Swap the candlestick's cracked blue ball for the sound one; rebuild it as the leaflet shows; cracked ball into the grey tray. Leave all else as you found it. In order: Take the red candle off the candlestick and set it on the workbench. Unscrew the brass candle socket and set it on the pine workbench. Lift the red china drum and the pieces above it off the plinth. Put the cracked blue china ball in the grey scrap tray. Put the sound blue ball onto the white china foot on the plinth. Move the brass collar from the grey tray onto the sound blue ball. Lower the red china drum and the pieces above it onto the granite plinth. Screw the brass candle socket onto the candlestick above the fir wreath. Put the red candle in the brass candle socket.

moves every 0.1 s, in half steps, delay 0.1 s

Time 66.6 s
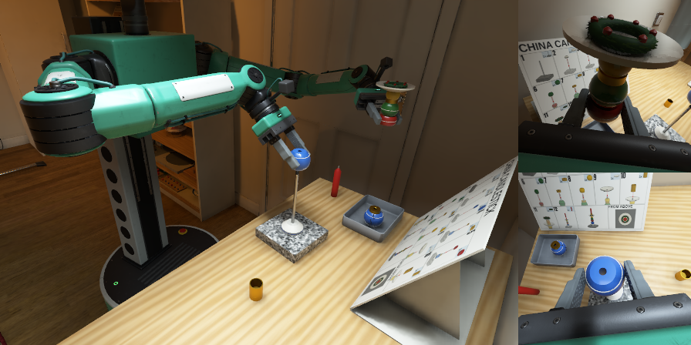C528 R527575413561571465450500413054e424537369 L586560444506530405400500494045e536565574

R496508501
hold
hold
hold
hold
R498512500
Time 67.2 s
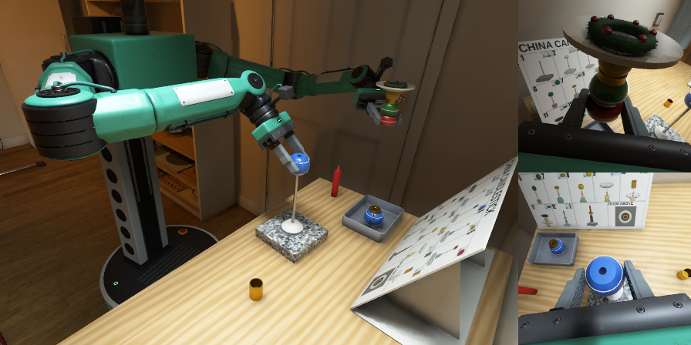C528 R527577413561571465450500413054e424539369 L586560444506529405400499494045e536565574

R498532500
R496554501
R496566499
R496574499
R498574500
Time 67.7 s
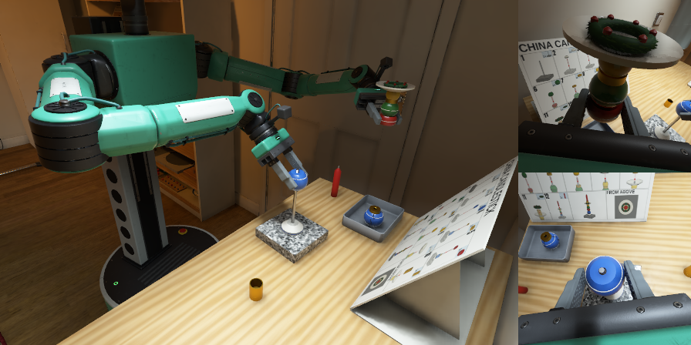C528 R527590413561571465450500413054e424544369 L586560444506530405400500494045e536565574

R496574499
R496572501
R496568501
R496560501
R496544499
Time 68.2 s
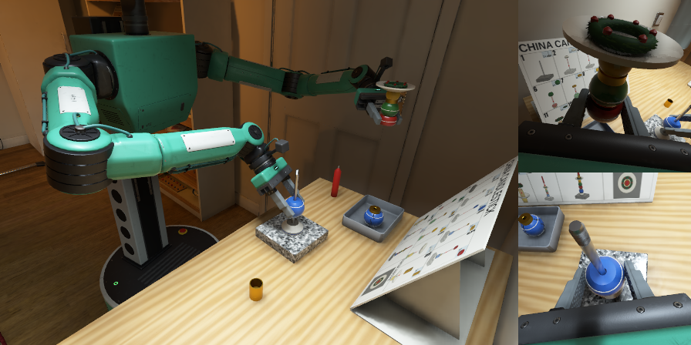C528 R527610413561571465450500413054e424555370 L586560444506530405400499494045e536565574

R496526499
R496510501
hold
hold
R498502500500500502514
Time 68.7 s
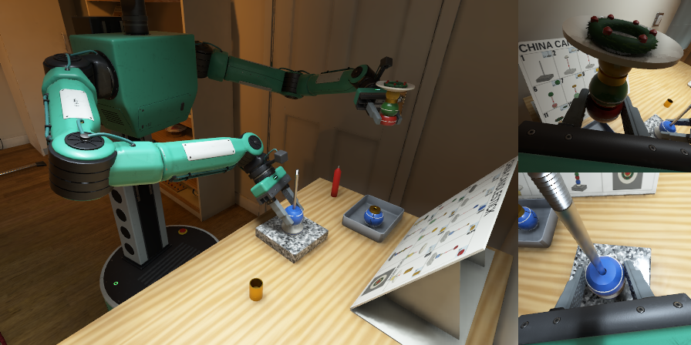C528 R527615413562570465450500413054e424558371 L586560444506529405400500494045e536565574

hold
hold
hold
R493496503
R482492510
R467488517
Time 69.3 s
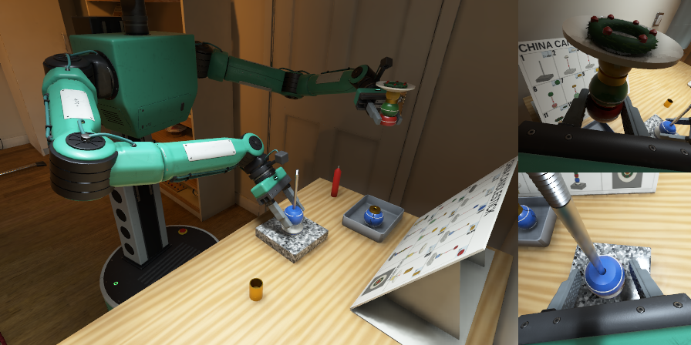C528 R527615413561571465450500413068e425558371 L586560444506529405400499494045e536565574

R455482530
R450482537500500500484
R469486548
R493492558
R519496574502502502500
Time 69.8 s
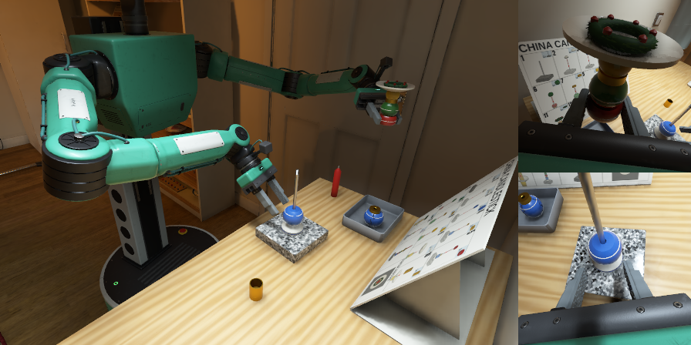C528 R518612421561571465450500413052e424558371 L586560444506529405400500494045e536565574

R534498582
R550498570500498502500
R565500550500494500500
R580500520500492500500
R591502499500490498500
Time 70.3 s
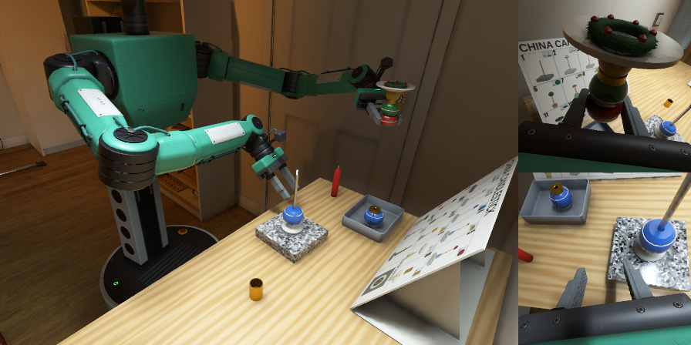C528 R529612439560572466451500413052e440560383 L586560444506529405400499494045e536565574

R599502486500488498500
R602504483500486498500
R602502479500486498500
R600502478500486498500
R600502480501486496500
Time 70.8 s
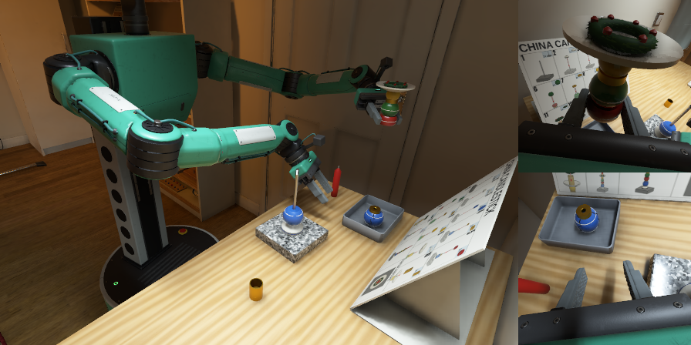C528 R555614436564572472460500408052e450559392 L586560444506529405400499494045e536565574

R594502482501488496500
R573500485500490498500
R548498489498492498500
R523496493
hold
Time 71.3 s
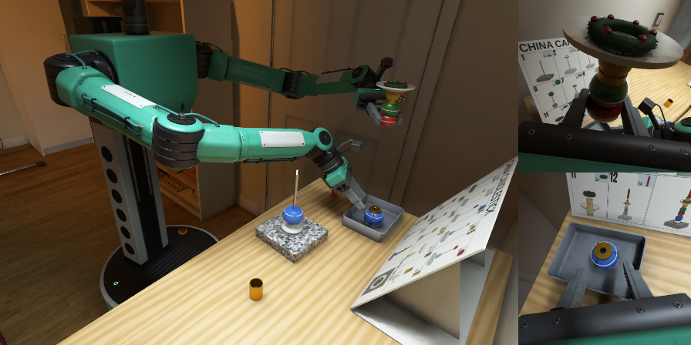C528 R577615433567571478470500405052e458559403 L586560444506529405400499494045e536565574

hold
hold
R515504492
R533510485
R539512485
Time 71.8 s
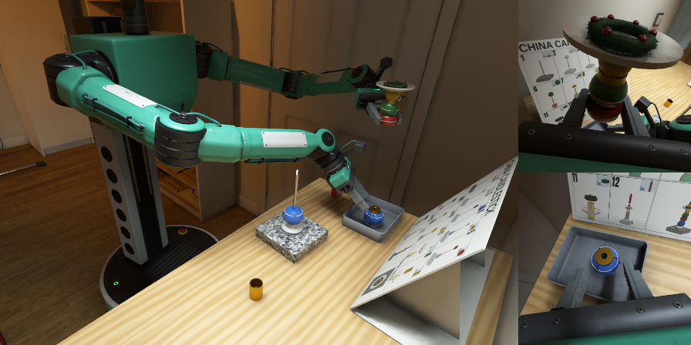C528 R580615432567571479470500405052e459559404 L586560444506529405400500494045e536565574

R534510487
R519506493
hold
hold
R496496497500500498460
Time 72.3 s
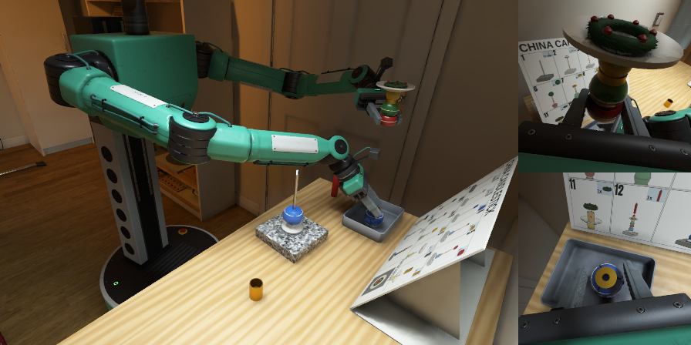C528 R587618429567571479470500405052e463561411 L586560444506529405400499494045e536565574

R496496497500500498460
R496498499500500500460
R496496501500500500471
hold
hold
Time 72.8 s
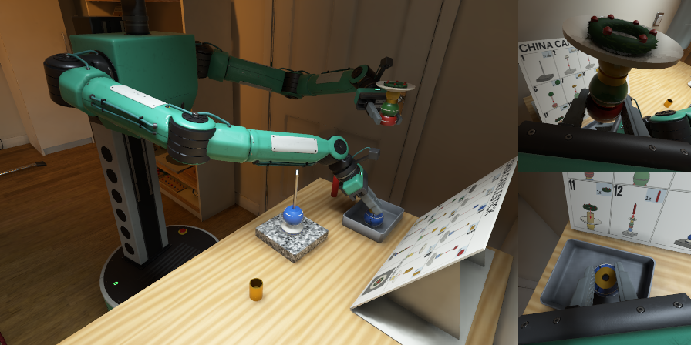C528 R587618429567571479470500405028e463561411 L586560444506529405400499494045e536565574

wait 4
R496496499
hold
hold
R494476499
R486454496500502500500
R465438491500506500500
R444430486500508500500
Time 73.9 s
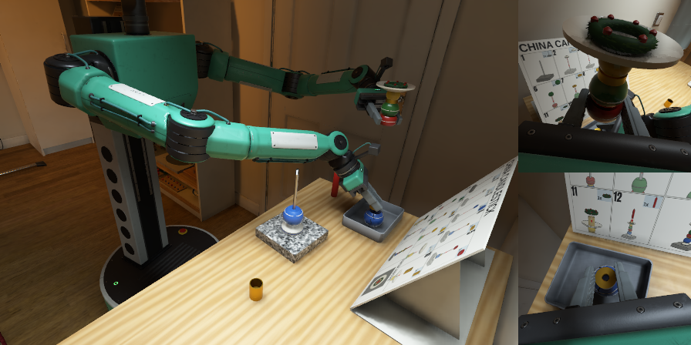C528 R586613429567571478470500405028e462558409 L586560444506529405400499494045e536565574

R426426481500512500500
R416424477502514500500
R410424477502514500500
R410424477500514502500e456466445
R412426477500516502500
